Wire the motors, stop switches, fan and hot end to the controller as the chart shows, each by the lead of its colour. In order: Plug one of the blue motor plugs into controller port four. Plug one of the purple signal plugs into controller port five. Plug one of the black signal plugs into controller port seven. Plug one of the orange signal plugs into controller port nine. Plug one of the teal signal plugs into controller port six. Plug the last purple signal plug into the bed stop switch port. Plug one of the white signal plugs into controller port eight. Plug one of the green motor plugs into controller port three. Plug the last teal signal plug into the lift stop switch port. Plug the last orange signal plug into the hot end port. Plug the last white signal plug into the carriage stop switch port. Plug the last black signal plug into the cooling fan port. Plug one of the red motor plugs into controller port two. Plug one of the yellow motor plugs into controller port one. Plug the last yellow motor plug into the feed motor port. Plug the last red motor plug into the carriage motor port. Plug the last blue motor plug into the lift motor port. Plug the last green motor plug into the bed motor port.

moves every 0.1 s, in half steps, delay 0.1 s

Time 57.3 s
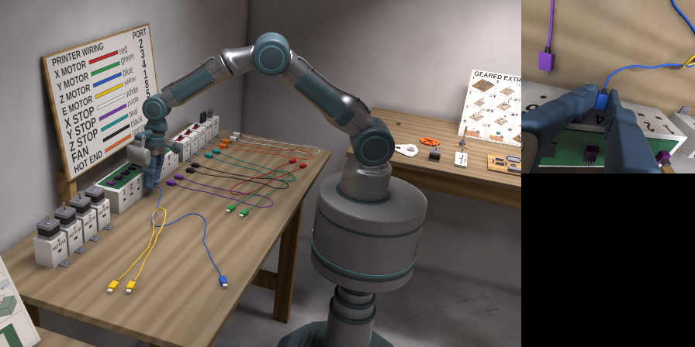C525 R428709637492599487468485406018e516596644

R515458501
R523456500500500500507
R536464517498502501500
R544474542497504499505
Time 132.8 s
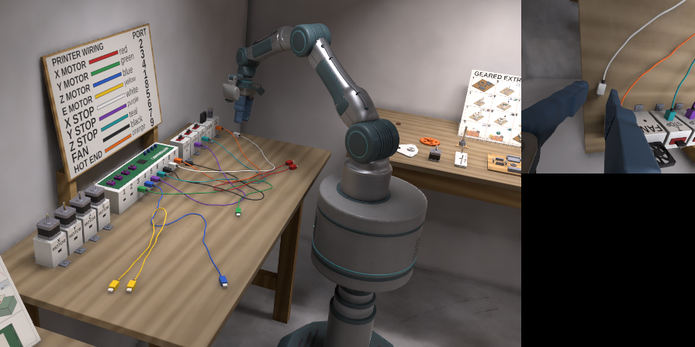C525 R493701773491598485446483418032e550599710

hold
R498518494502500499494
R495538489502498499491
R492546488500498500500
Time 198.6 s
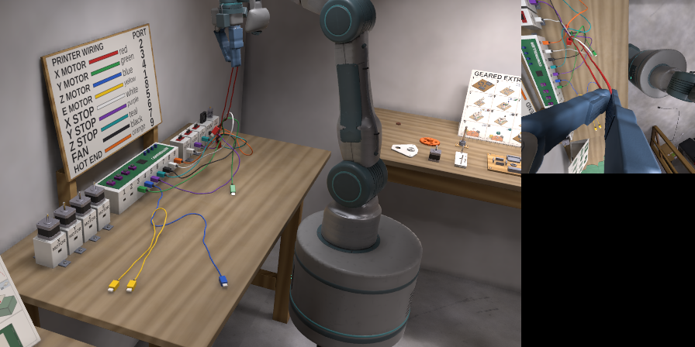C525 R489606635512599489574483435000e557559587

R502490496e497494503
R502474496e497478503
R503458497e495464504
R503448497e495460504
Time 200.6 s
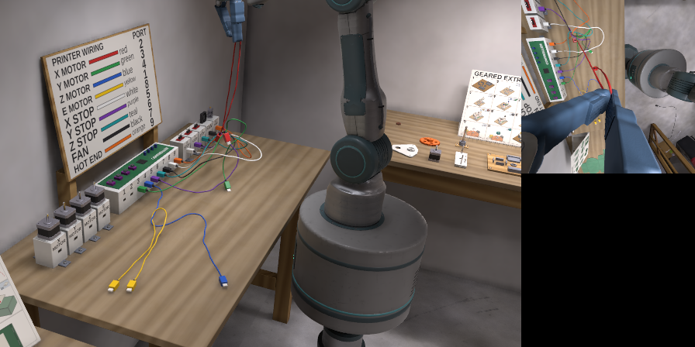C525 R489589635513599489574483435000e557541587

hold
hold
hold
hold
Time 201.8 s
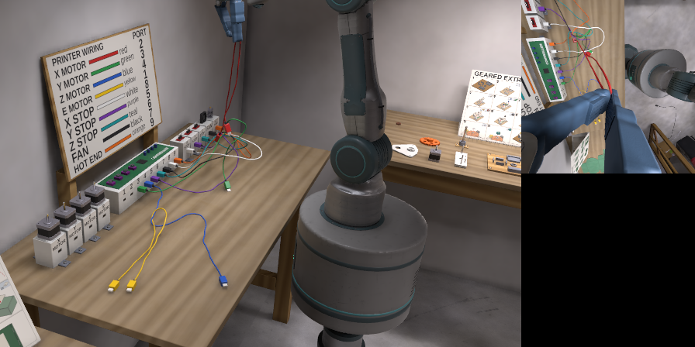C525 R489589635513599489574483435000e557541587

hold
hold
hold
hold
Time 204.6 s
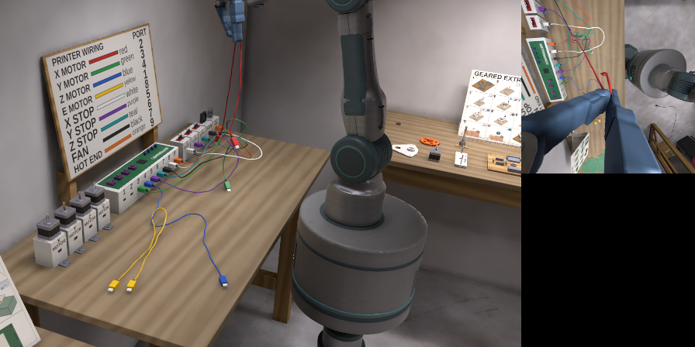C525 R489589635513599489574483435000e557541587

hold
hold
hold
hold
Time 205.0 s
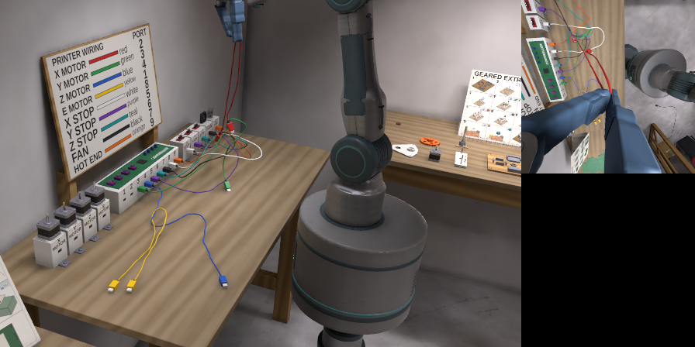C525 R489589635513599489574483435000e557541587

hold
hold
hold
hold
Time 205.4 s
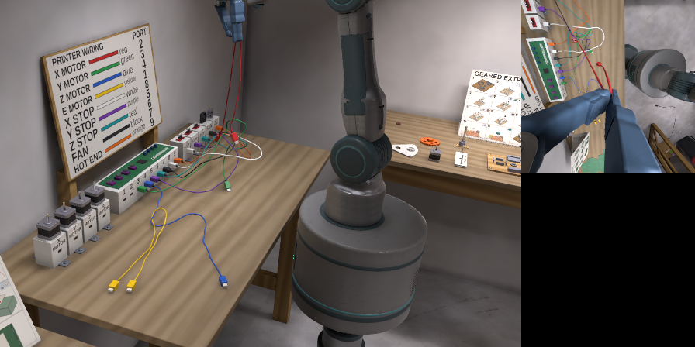C525 R489589635513599489574483435000e557541587

hold
R491498481
R481500463
R472502447
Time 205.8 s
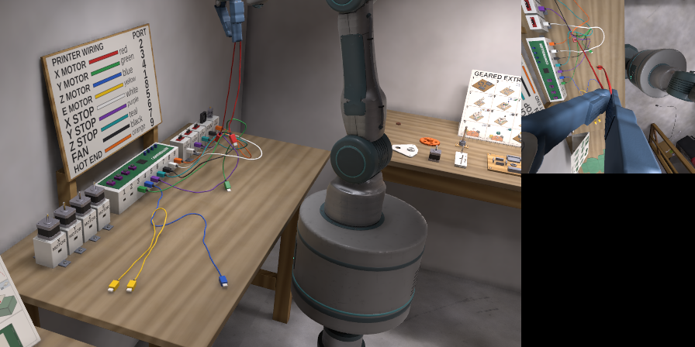C525 R489589634513599489574483435000e557541587

R466502440
R460504434
R458506431
R463504437
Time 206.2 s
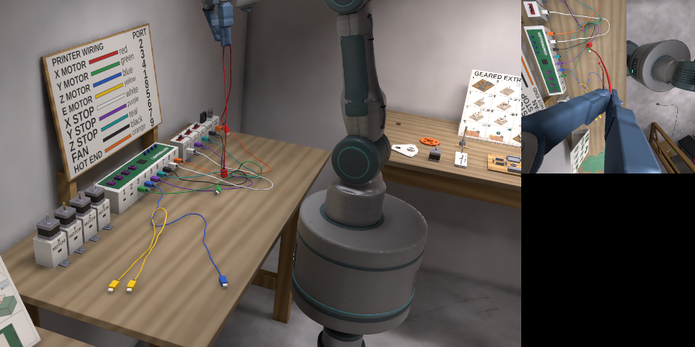C525 R481590621513599490574483435000e556541584

R474502449
R488500471
hold
R503498500498502501500
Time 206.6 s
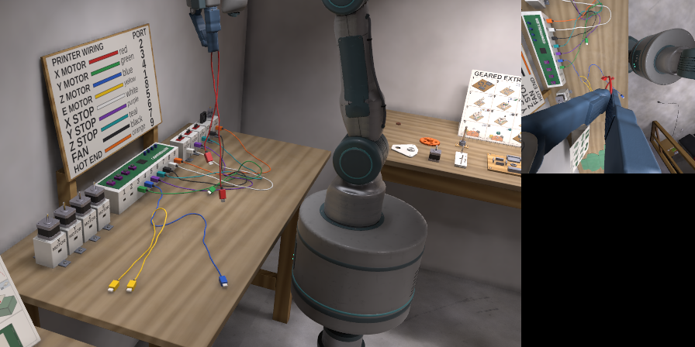C525 R475591610513599490574483435000e554541582

hold
hold
hold
hold
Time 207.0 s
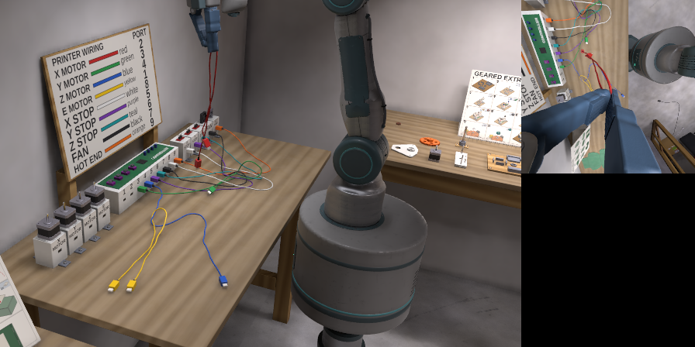C525 R475591611513599489574483434000e554541582

R503496500
R504498502
hold
hold
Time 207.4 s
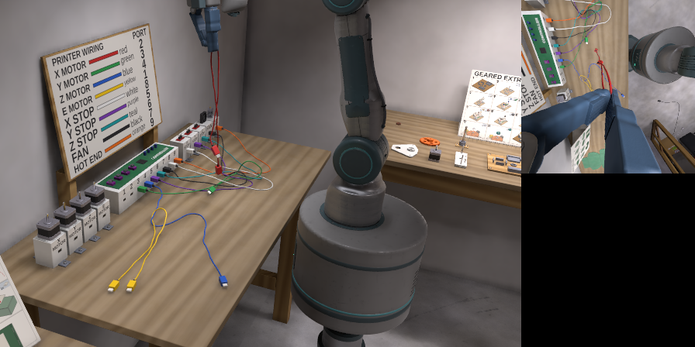C525 R475591611512599489574483434000e554541582

R501496499
hold
hold
hold
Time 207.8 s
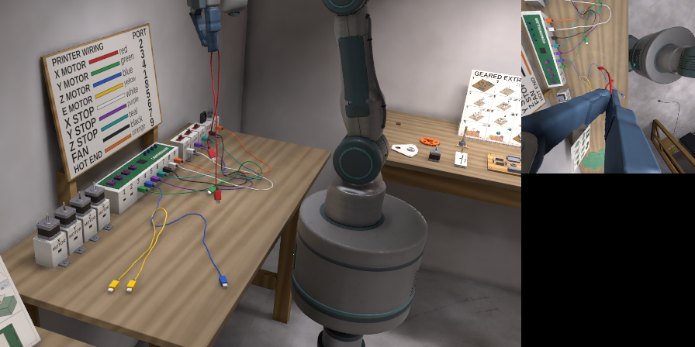C525 R475591611512599489574483434000e554541583

hold
hold
hold
hold
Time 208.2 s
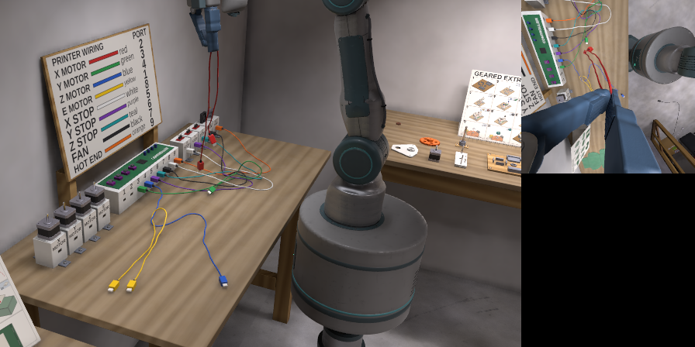C525 R475591611512599489574483434000e554541583

hold
hold
hold
hold
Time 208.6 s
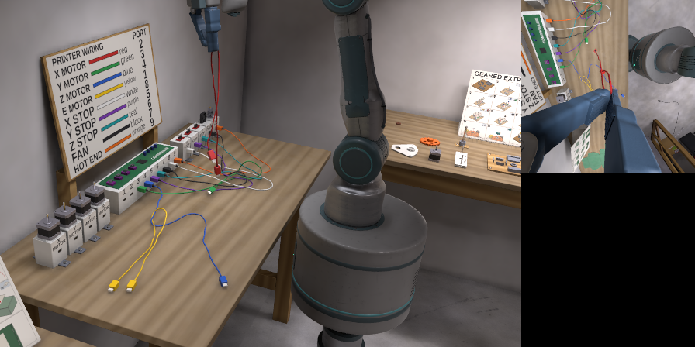C525 R475591611512599489574483434000e554541583

hold
hold
hold
hold
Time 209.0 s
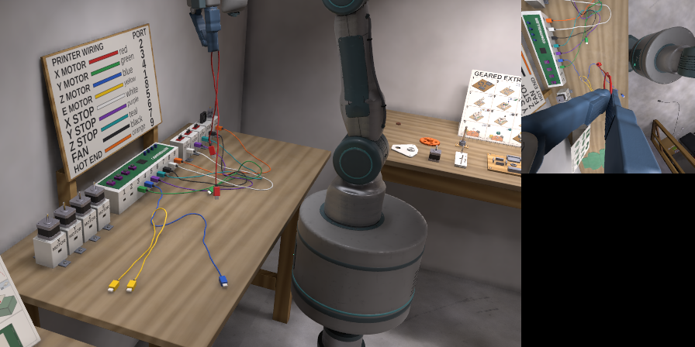C525 R475591611512599489574483434000e554541583

hold
hold
hold
hold
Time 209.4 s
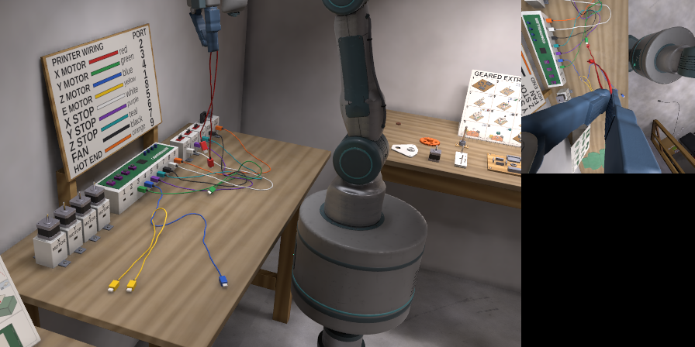C525 R475591611512599489574483434000e554541583

hold
hold
hold
hold
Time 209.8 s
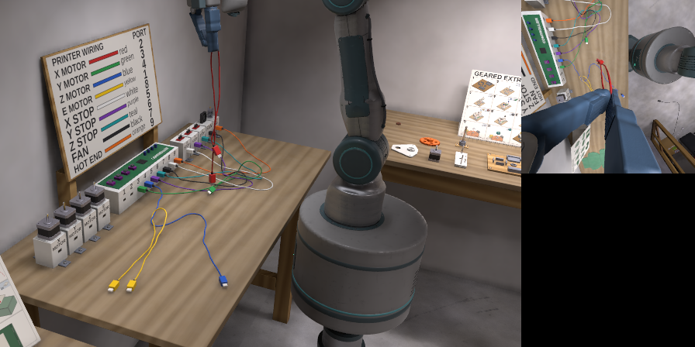C525 R475591611512599489574483434000e554541583

hold
hold
hold
hold
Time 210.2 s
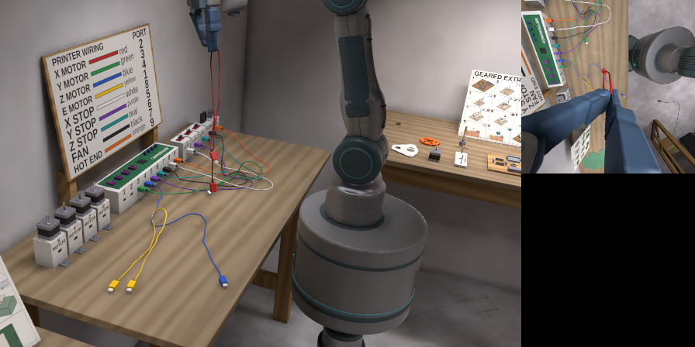C525 R475591611512599489574483434000e554541583

hold
hold
hold
hold
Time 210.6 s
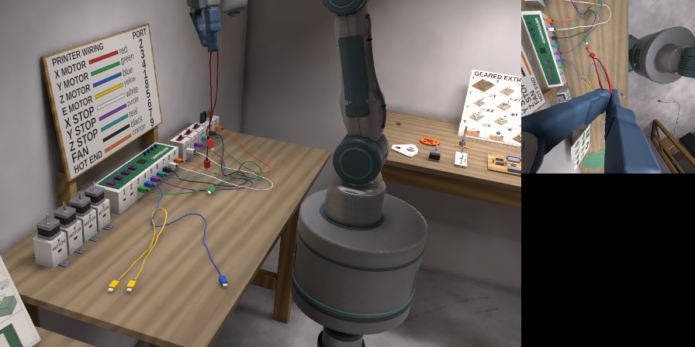C525 R475591611512599489574483434000e554541583

hold
hold
hold
hold
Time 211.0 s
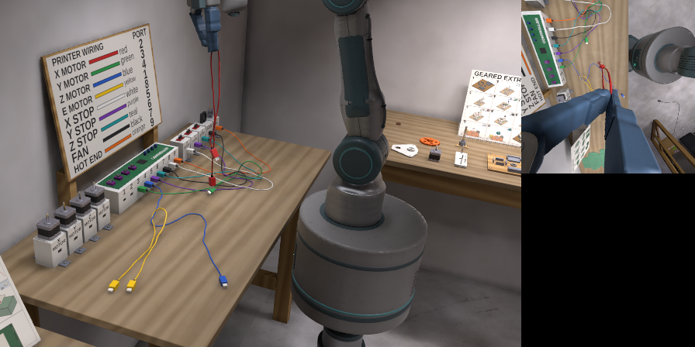C525 R475591611512599489574483434000e554541583

hold
hold
hold
hold
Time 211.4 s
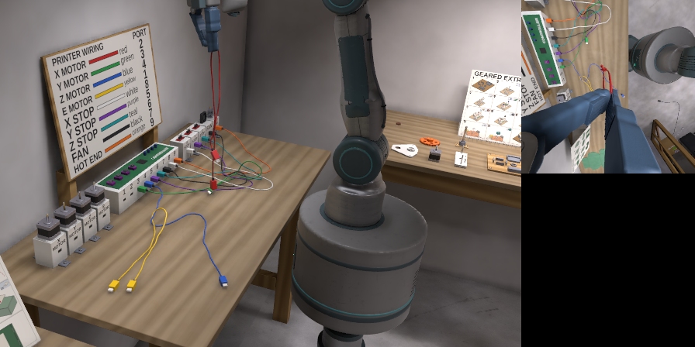C525 R475591611512599489574483434000e554541583

hold
hold
hold
hold
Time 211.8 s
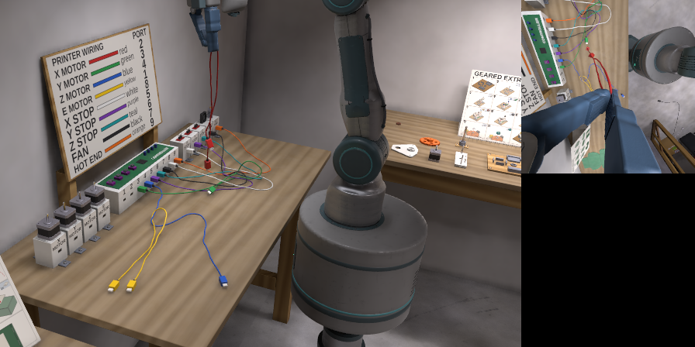C525 R475591611512599489574483434000e554541583

hold
hold
hold
hold
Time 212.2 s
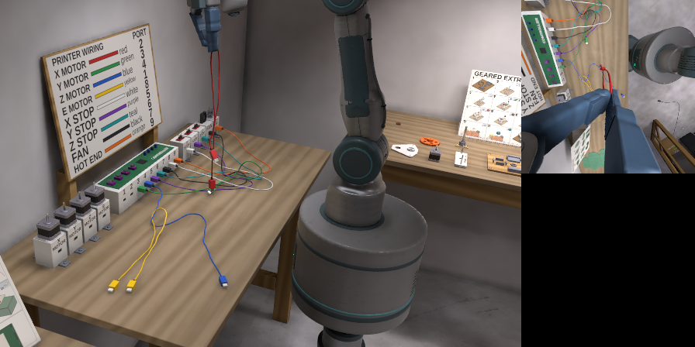C525 R475591611512599489574483434000e554541583

hold
hold
hold
hold
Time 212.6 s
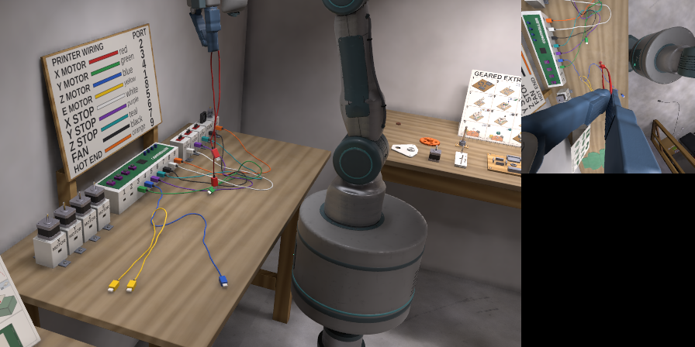C525 R475591611512599489574483434000e554541583

hold
hold
hold
hold
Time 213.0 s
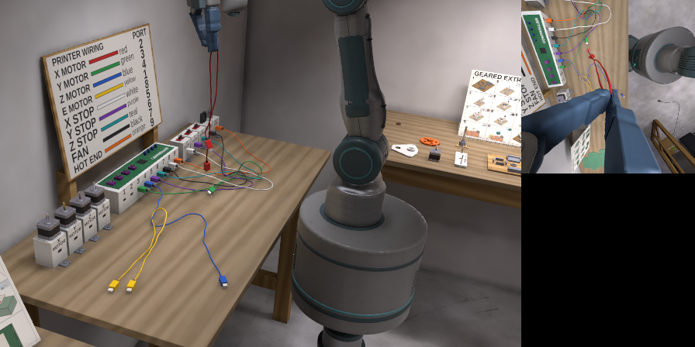C525 R475591611513599489574483434000e554541583

hold
hold
hold
hold
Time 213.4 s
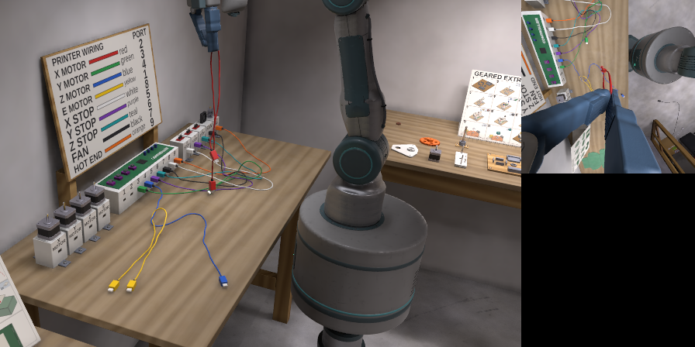C525 R475591611512599489574483434000e554541583

hold
hold
hold
hold
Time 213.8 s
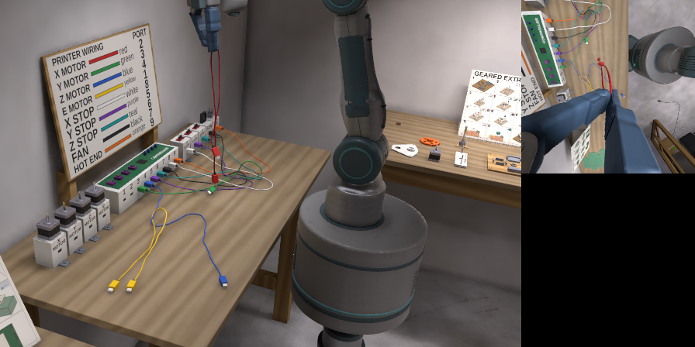C525 R475591611512599489574483434000e554541583

hold
hold
hold
hold
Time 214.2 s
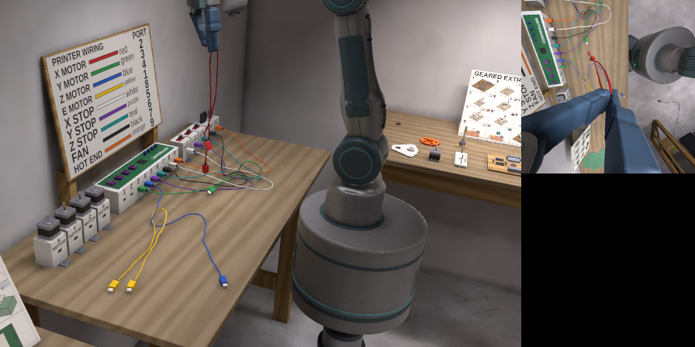C525 R475591611512599489574483434000e554541583

hold
hold
hold
hold
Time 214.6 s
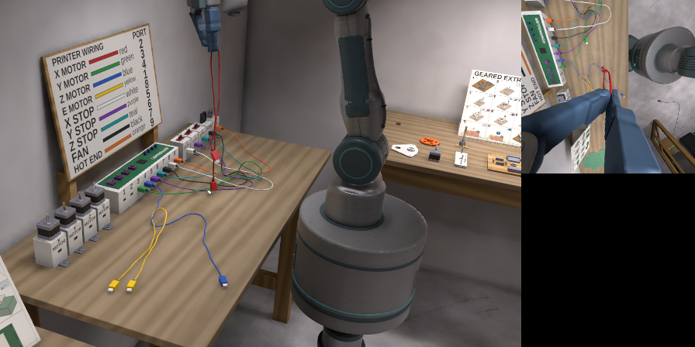C525 R475591611512599489574483434000e554541583

hold
hold
hold
hold
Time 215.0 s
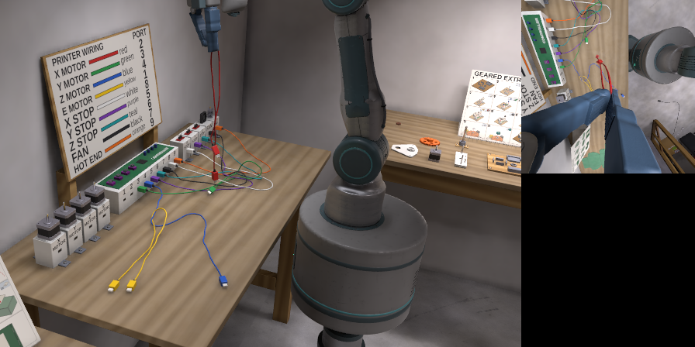C525 R475591611512599489574483434000e554541583

hold
hold
hold
R496498471500496500500
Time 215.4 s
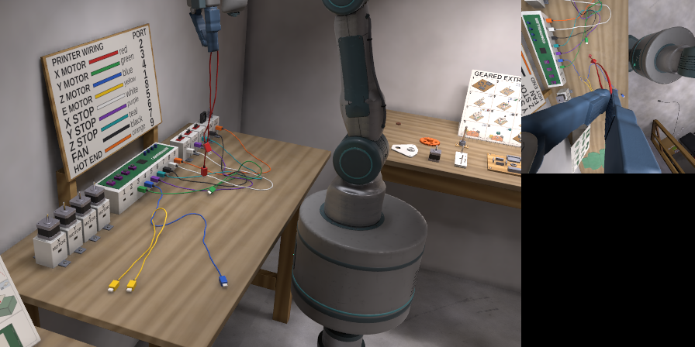C525 R475591611512599489574483434000e554541583

R491498441500494500500
R486498427500494500500
R486498428500494500500
R485498432498494501500
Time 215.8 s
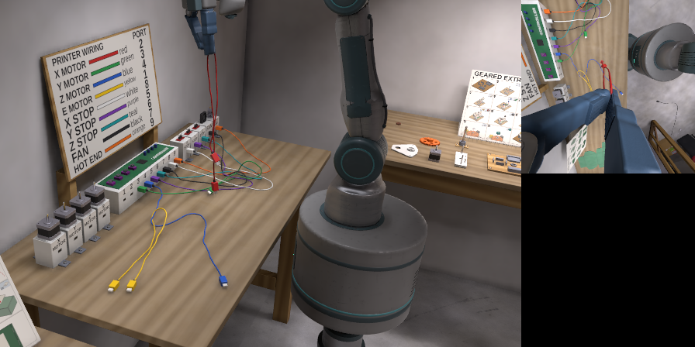C525 R473591601513599490576483437000e554541580

R486498432498494501500
R486496432498494501500
R486496430498494501500
R487498432500494500500
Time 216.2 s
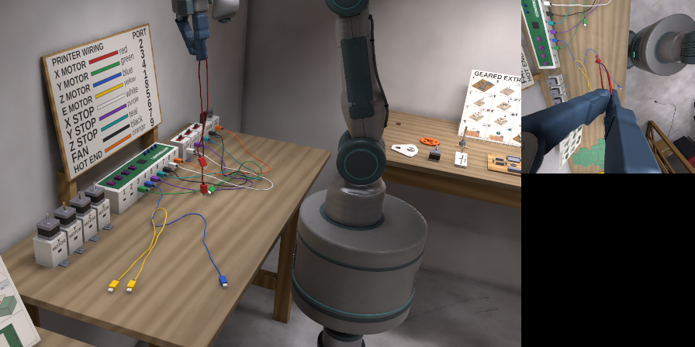C525 R469591586513599490579484441000e553541577

R487498432500492500500
R486498433498492501500
R486498434497494499500
R487498434497494499500
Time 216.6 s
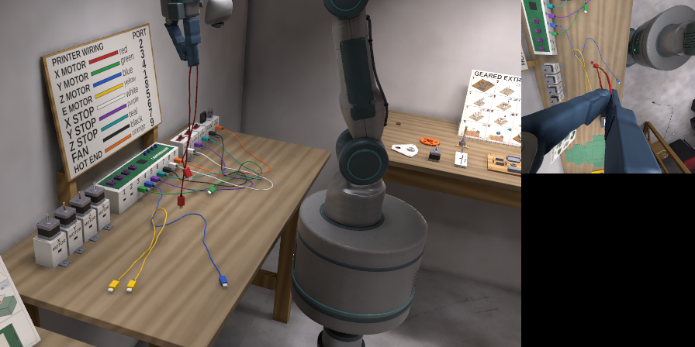C525 R466591571514599492582484445000e551542574

R487498432498494501500
R487498432498494501500
R486498433498494501500
R487496433498494501500
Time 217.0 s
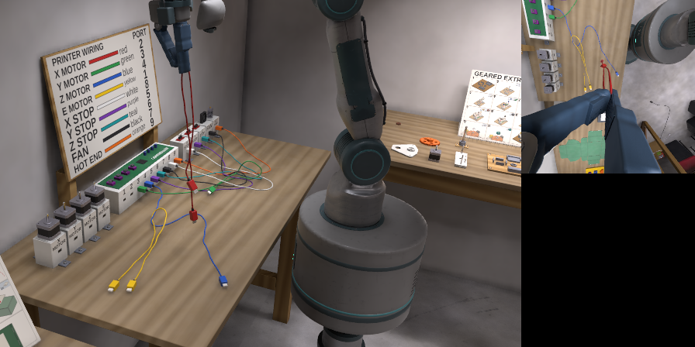C525 R462591556515599492584483449000e546543571

R488498433498494501500
R487498434498494501500
R486498434500494500500
R487496434500494500500
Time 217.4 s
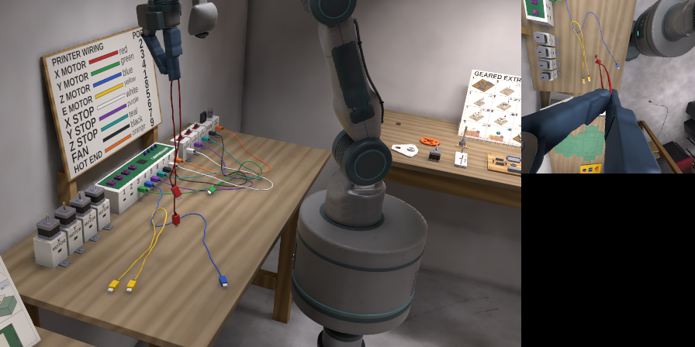C525 R459591541515599492587484453000e540545566

R488496434498494501500
R489498436498494501500
R490498440497494499500
R493498463
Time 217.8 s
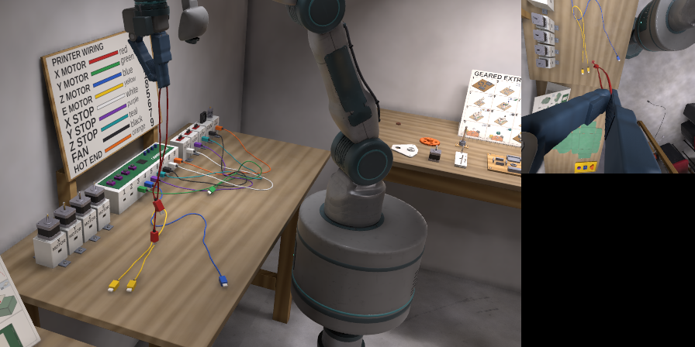C525 R455591526515599493589484457000e534549560

R499498489
hold
hold
hold
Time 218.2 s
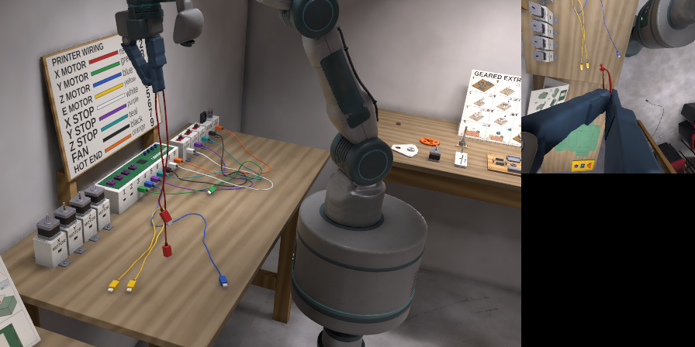C525 R454591521516599493589483458000e531550558

hold
hold
R504504503e496510497
R504520503e496526497
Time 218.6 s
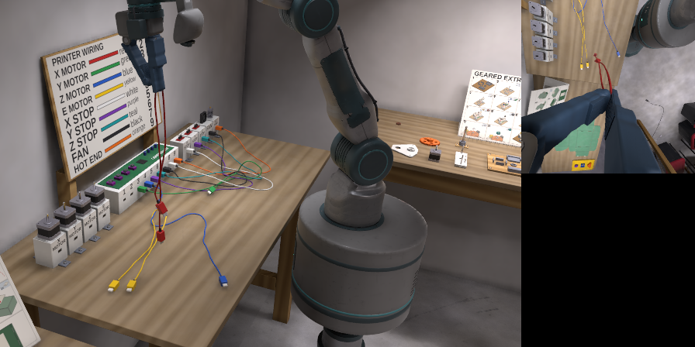C525 R454591521516598493589483458000e531550558

R503538501e497540499
R503548501e499544498
R504546500e499542498
R505540502e497542499
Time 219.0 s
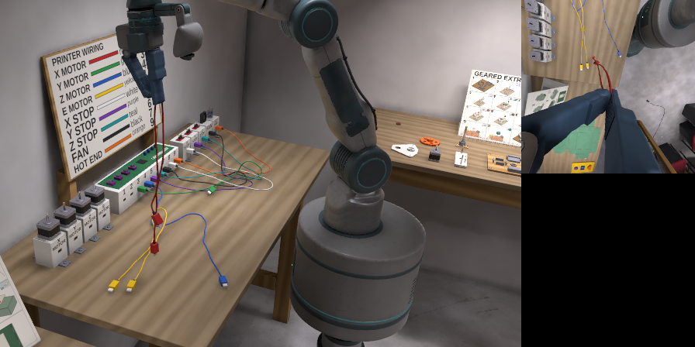C525 R454599521516599493589483458000e531557558

R504536503e497542499
R504530503e495542498
R503516501e492538497
hold
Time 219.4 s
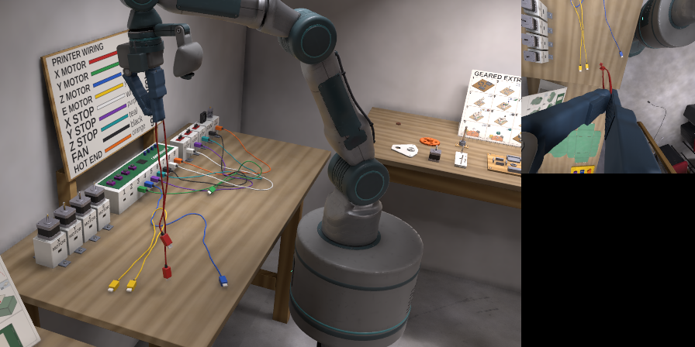C525 R454608521516599493589483458000e531565558

hold
hold
R504498503
hold
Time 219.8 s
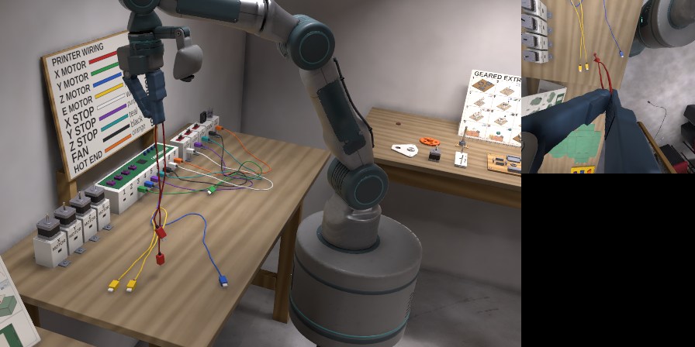C525 R454609521516599493589483458000e531568558

hold
hold
hold
hold
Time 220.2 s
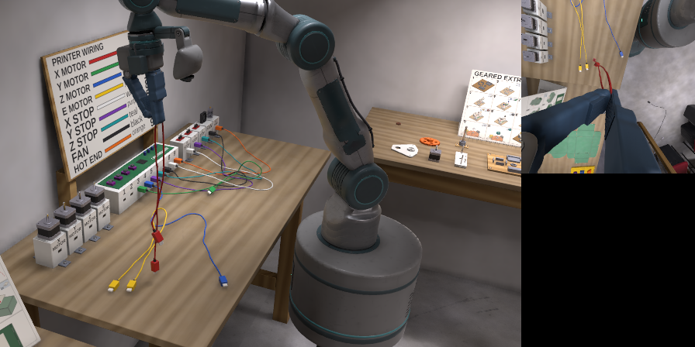C525 R454609521516598493589483458000e531568558

hold
hold
R509514500
R513534499
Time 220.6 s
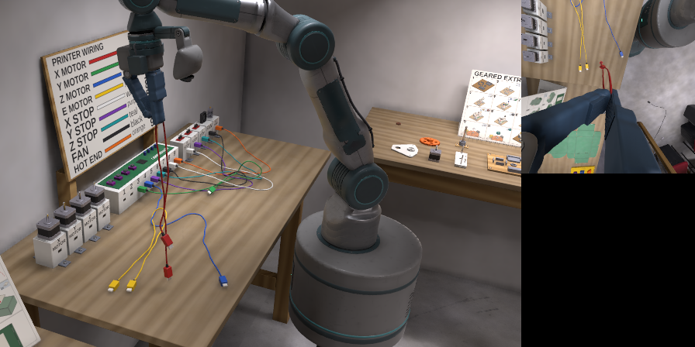C525 R454609521516598493589483458000e531568558

R520550500
R527560501
R543570506
R558572515
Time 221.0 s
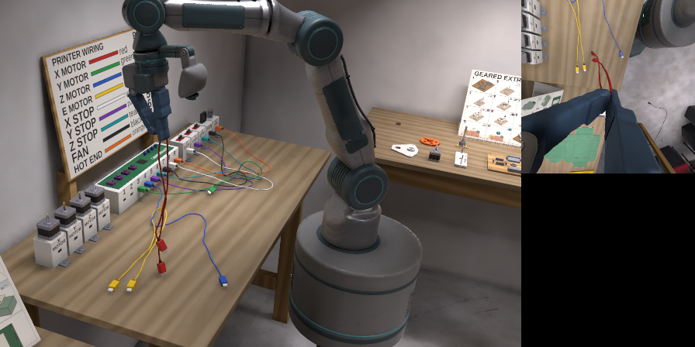C525 R457620521516598493589483458000e536565559

R565566520
R565560525
R562556542
R556552562
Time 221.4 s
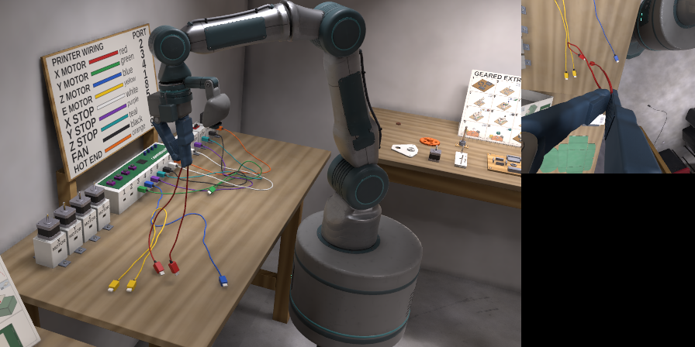C525 R470635525515599493589483458000e549560563

R546542580
R535534589
R532532596
R533534597503498501500
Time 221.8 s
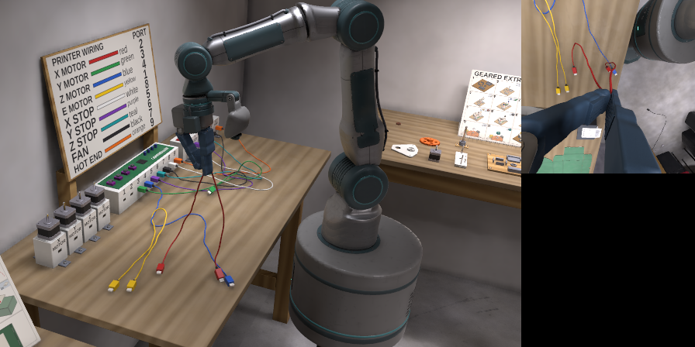C525 R480645541515598492589483458000e559557569

R533540595
R531546591
R529556586
R527562582
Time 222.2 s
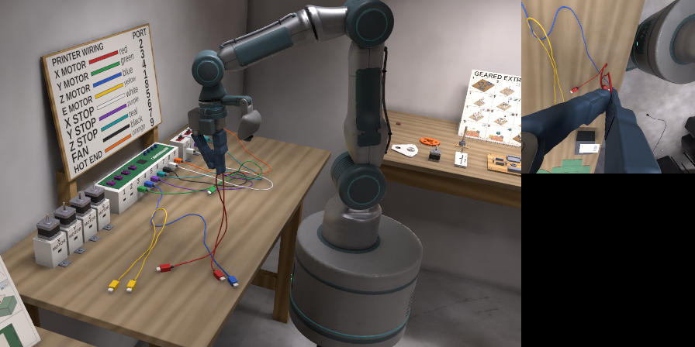C525 R487655561515599492590483459000e565557573

R528566580
R527566578
R527568578
R524570577
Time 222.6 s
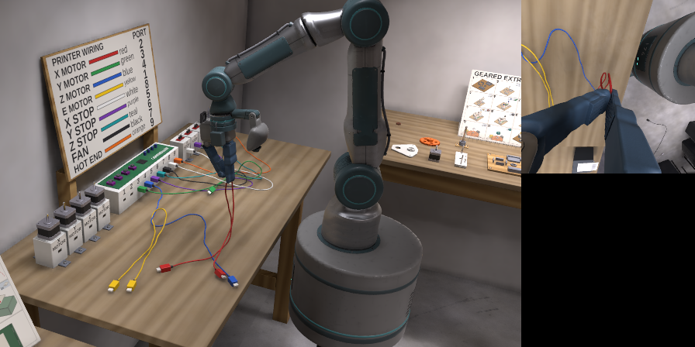C525 R492669578515599492590483459000e564557575

R524574575
R524576571
R522580567504500498500
R519582564
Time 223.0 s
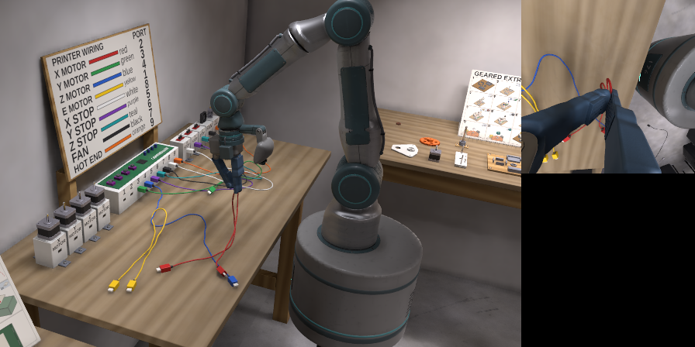C525 R498686594515599492589483459000e556558580

R516582559
R516576554
R513564542
R508552532
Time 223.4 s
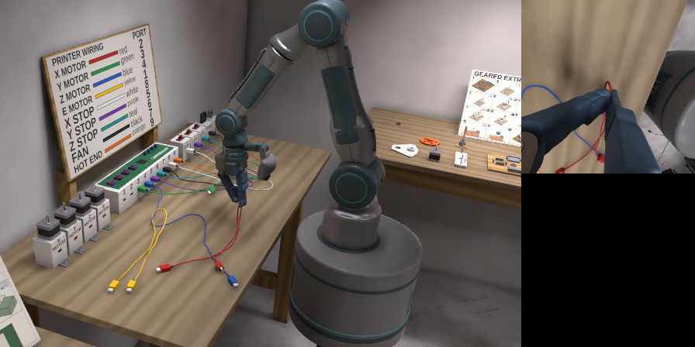C525 R502703607516598492589482458000e543563589

R505542520
R505532511501500502520
R502516504
R502504499
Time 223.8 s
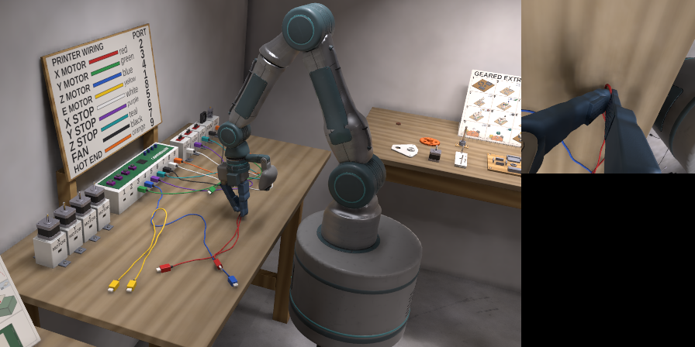C525 R503713612515599492589483458000e535567595

hold
R502494499
R502482499
R502468499
